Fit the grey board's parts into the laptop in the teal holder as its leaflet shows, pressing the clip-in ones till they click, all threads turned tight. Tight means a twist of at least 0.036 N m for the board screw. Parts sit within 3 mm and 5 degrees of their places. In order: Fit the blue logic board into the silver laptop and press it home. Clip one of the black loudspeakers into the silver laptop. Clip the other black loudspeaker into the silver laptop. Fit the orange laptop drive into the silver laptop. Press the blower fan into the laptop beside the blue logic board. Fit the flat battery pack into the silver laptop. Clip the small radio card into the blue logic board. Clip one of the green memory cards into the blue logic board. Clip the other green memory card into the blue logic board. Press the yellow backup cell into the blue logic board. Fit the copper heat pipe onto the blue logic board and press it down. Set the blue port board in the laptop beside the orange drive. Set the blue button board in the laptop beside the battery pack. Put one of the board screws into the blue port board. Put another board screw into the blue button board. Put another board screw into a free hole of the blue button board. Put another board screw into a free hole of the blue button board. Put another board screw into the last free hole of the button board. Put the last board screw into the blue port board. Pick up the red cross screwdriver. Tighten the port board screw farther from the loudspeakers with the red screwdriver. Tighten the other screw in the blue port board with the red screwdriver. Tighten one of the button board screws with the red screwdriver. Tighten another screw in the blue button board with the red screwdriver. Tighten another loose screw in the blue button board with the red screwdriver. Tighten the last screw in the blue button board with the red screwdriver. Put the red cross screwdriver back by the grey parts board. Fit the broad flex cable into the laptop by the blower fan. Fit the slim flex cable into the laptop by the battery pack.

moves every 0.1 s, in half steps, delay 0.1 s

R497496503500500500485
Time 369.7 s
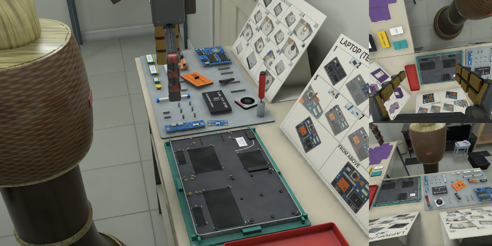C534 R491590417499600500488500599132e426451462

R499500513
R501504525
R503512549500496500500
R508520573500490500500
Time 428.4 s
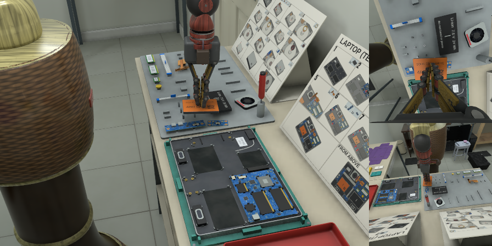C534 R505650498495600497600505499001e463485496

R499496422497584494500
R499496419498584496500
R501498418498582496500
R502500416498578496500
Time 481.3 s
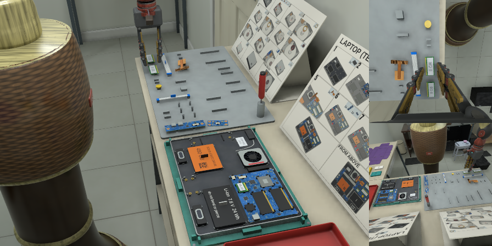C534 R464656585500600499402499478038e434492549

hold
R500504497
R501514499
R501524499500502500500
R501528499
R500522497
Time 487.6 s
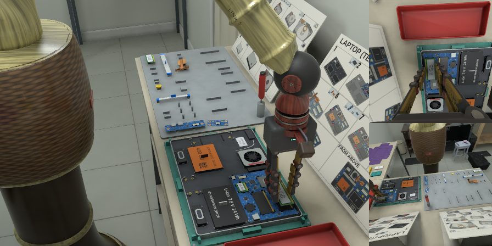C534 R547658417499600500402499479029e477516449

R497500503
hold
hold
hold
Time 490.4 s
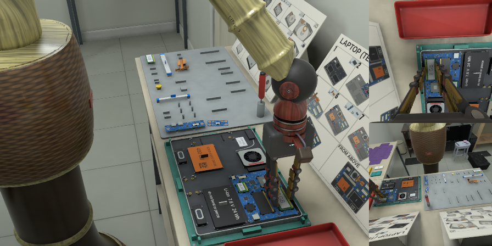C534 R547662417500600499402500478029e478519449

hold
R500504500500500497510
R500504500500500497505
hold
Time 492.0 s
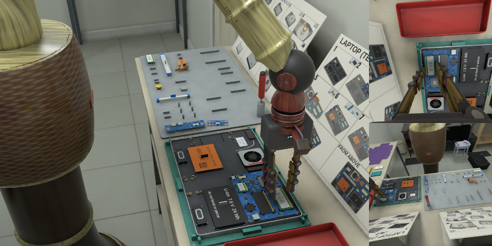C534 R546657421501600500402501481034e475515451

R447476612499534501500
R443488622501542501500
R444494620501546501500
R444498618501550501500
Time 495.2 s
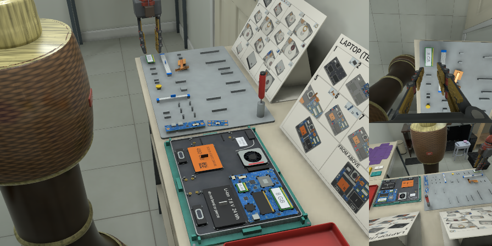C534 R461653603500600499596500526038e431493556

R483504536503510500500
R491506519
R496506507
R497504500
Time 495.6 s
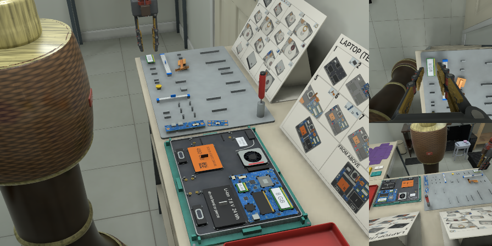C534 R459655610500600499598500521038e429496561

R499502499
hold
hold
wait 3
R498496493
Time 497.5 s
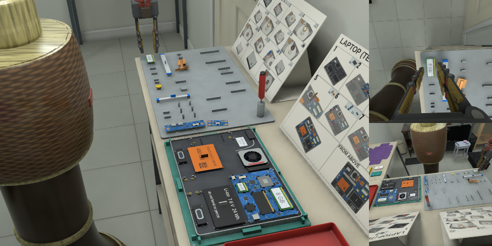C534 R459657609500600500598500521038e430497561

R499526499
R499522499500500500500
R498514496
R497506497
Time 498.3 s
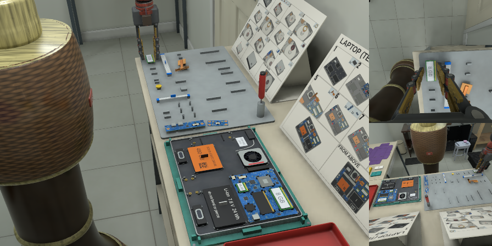C534 R459663609500600499598501521038e431503563

hold
hold
hold
hold
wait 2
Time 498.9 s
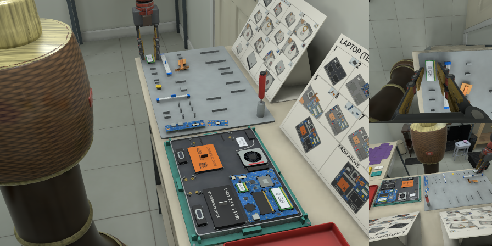C534 R459664609499600499598501521038e432503564

R499496499
hold
hold
hold
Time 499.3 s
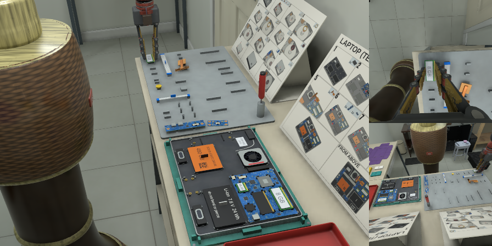C534 R459663609499600499598501521027e432503564

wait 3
R497482497
R498466493
R509450470
R521450440
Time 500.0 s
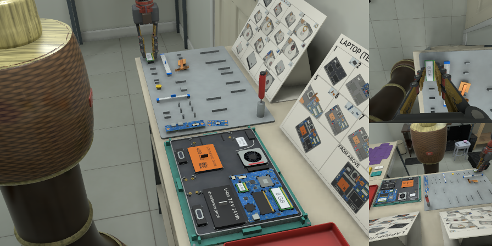C534 R459661609500600500598500521027e431500562

R536460407
R546476384
R550490374
R550494371
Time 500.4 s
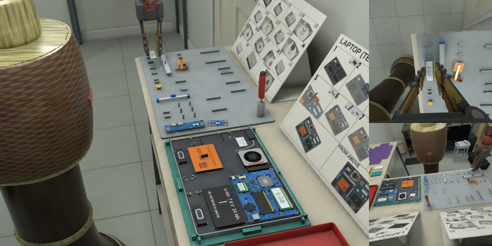C534 R466653592499600500598501521027e435491551

R549498370
R550496371
R550498371
R550498371497500497500
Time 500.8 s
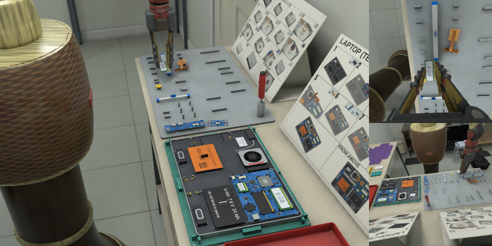C534 R476653566499600501598501521027e443487537

R552498370
R550496368
R552498370
R550498371
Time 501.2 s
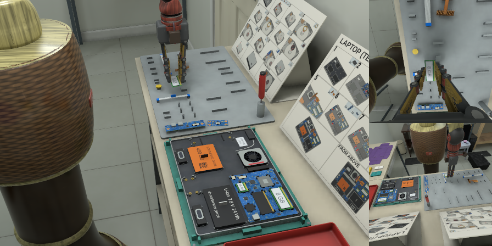C534 R487652540499600501598501521027e451486521

R550498371
R552498370
R552498370
R552498370
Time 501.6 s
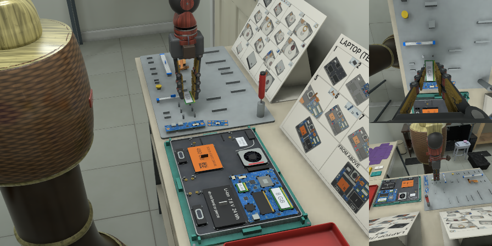C534 R497653513499600501598501521027e457486504

R552496370
R552498370
R553496368497500497500
R553496368
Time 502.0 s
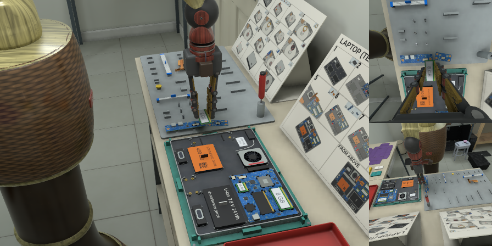C534 R508653487499600501598501521027e462488488

R552496370
R552498370
R552498373
R552496373
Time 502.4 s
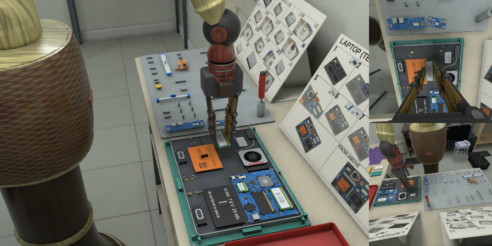C534 R518653460500600501598500521027e465493472

R550498374
R548498380
R542502394
R537502411
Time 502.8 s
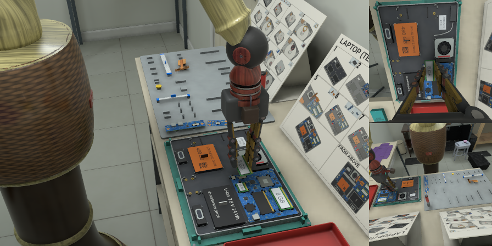C534 R529653434500600501598500521027e468500458

R528506433
R521508448
R513512466
R508514480
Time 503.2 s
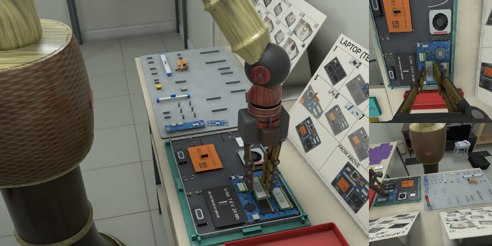C534 R535655419500600500598500521027e471507449

R504510493
R499506499
R499502501
R499500501
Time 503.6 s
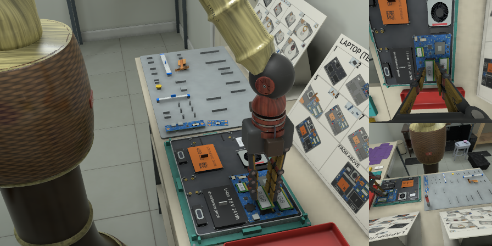C534 R536658416500600500598500521027e472510448

hold
hold
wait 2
R497496503
R496496504
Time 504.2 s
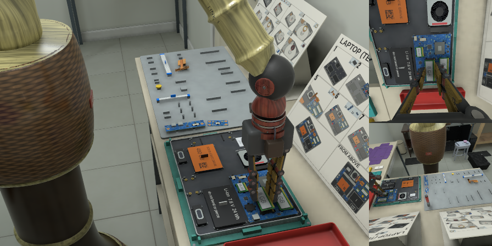C534 R537659416500600500598500521027e472511448

R496496507
hold
hold
hold
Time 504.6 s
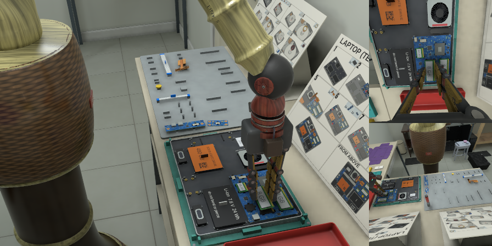C534 R536659416500600500598500521027e472510448

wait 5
R500500500500498503500
R503504500499498507500
R503506503497500509500
R500508503497500509500
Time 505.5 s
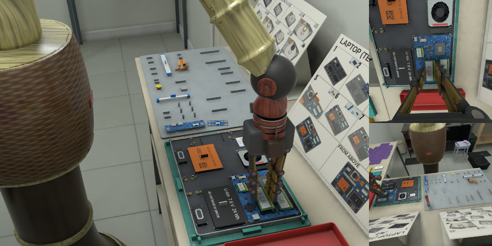C534 R537659416498600499598502522027e473512448

R499504501
R496502502
R496500502
R497502500
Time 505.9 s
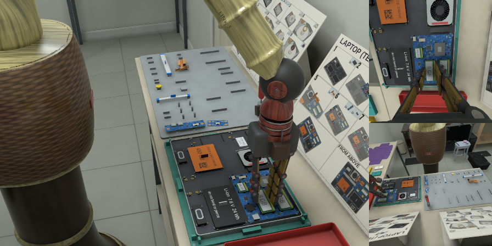C534 R537661416494600498597506522027e475515448

hold
hold
R499498501500500500510
R497498503500500500507
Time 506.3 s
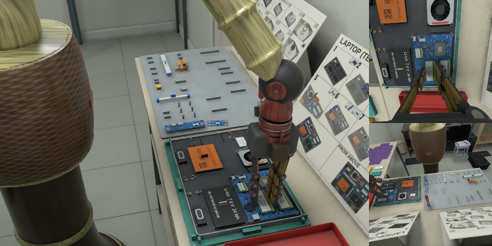C534 R537662416494600498597506522027e475515448

hold
hold
hold
hold
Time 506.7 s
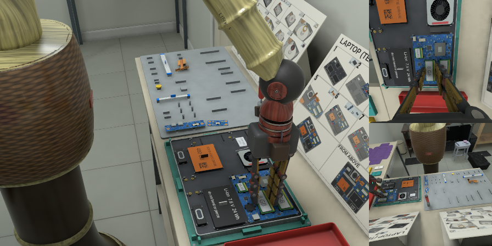C534 R537661416494600498597506522031e475515448

hold
hold
R499492501
R497484500500500500478
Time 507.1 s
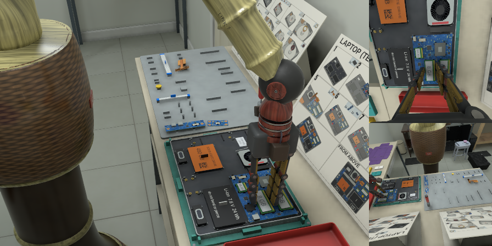C534 R537661416494600499597506522034e475515448

R496484499500500497500
R493490496501500493500
R491494495503500491500
R493496496501500493500
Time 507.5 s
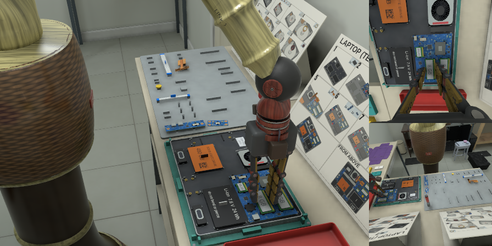C534 R537660415497600499598503522025e474513448

R496500499500500494500
R497504503
R499506501
R499506501
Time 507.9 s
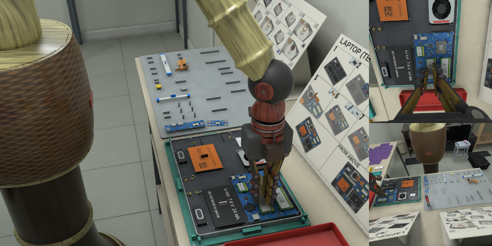C534 R536661415500600499598500522012e473512447

R499506501
R497508500
hold
R497506500
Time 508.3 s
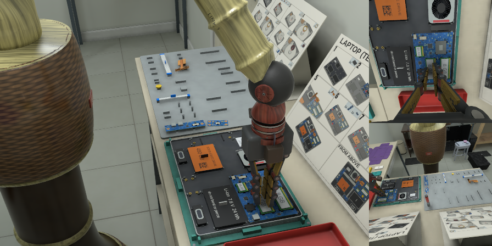C534 R536661415500600500598500522012e473513447

hold
hold
R497490500500500500504
R495474506500500500516
R485458527500496500500
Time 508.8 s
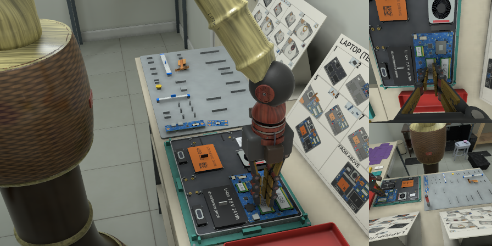C534 R536661415500600500598500521012e473513447

R470452557499490499500
R453462590499482499500
R442476613499474501500
R440490622500468503500
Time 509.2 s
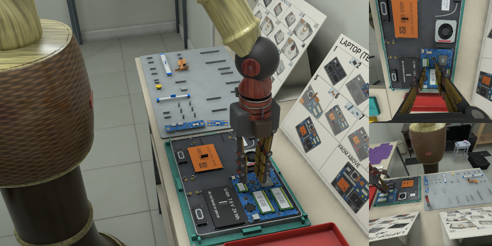C534 R530653428501600499595500530028e469502453

R442494619501464501500
R441498618501460501500
R440498619501458501500
R438498621501456501500
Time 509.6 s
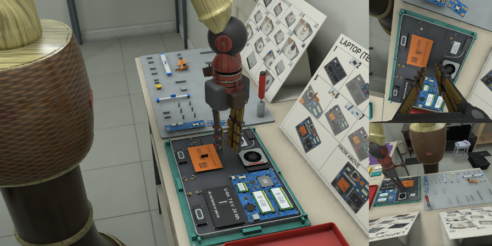C534 R518652453500600499584500555028e465493466

R441498620501454501500
R441498620501454501500
R441498620501452501500
R441498618501452501500
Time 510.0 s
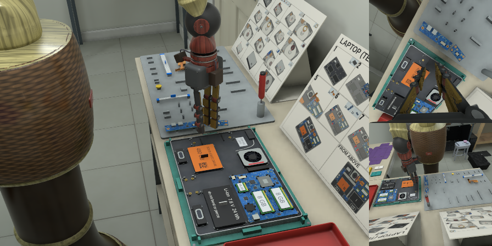C534 R506652478500600499562501578028e462488481

R441498618501452501500
R442498616501452501500
R441498618503452503500
R442500619503454503500
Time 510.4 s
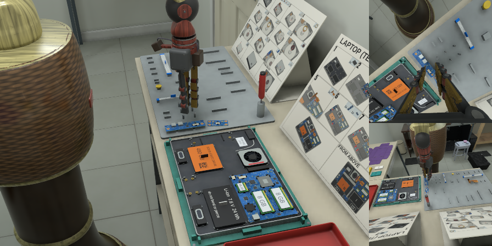C534 R494652502500600498532502595028e457485496

R442498619504456501500
R441498620503458500500
R440498619503462500500
R444500612503468503500
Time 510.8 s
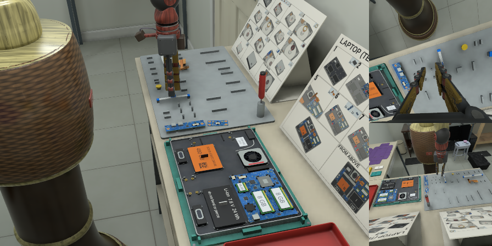C534 R482652527501600498501502600028e451483513

R449500603503472503500
R460502586503478503500
R467502567504484501500
R474504547504490501500
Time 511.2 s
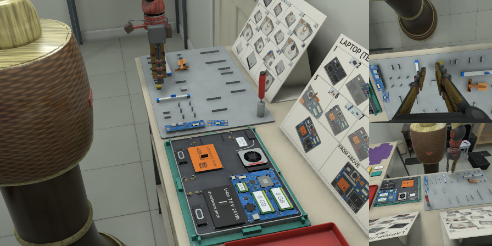C534 R472653547500600498483502598028e445484527

R483506533501494501500
R491508519
R496506510
R499504501503500500500
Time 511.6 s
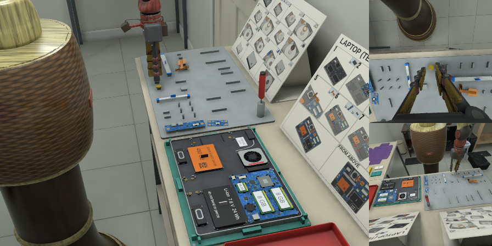C534 R469655553499600498479501598028e443486533

R499502499
hold
hold
hold
hold
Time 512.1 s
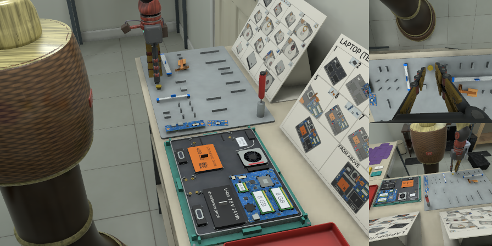C534 R469656553499600499479500598028e443486533

hold
R500498494
hold
R500498494
hold
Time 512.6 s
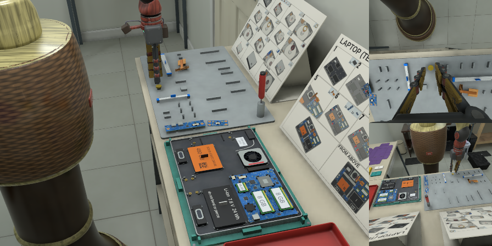C534 R470656553499600499479500598028e444487533

hold
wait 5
R496504499
R496512499
R494522497
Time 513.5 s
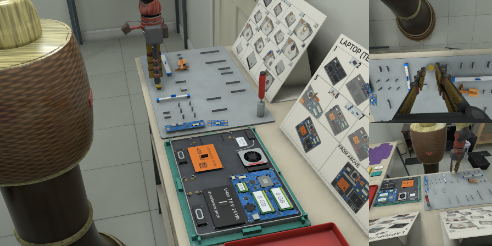C534 R470657553499600499479500598028e444487533

R496524499
R497522497
R499514499500498497500
R499506499
